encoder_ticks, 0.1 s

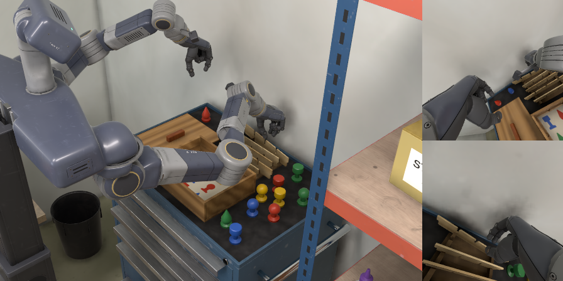R joints 9 76 -73 50 37 -65 52, 721 -79 92, 7 -1 -100, 99 -13 7, 12, tips 15 33 125, 24 60 125, 6 60 125, -10 40 66, -21 39 60. L joints 26 94 -61 83 60 -97 48, 581 108 297, 0 0 -100, -100 0 0, 24, tips 15 -20 124, 15 -74 125, 6 -43 74, -10 -40 66, -22 -39 60. Torso joints 686. Base. Camera -350 -1043 1090, 53 62 -58, 76 -65 0
2153,2913,1214,2616,2469,1303,2638,12,15,33,125,24,60,125,6,60,125,-10,40,66,-21,39,60,2339,3120,1357,2990,2725,945,2598,24,15,-20,124,15,-74,125,6,-43,74,-10,-40,66,-22,-39,60,686,0,0,2048

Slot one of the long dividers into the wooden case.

2128,2896,1211,2574,2447,1336,2654,12,15,34,124,24,60,125,7,61,126,-10,40,65,-22,39,60,2339,3120,1357,2991,2726,945,2599,24,15,-19,125,15,-74,125,6,-44,73,-10,-40,66,-21,-39,60,686,0,0,2048
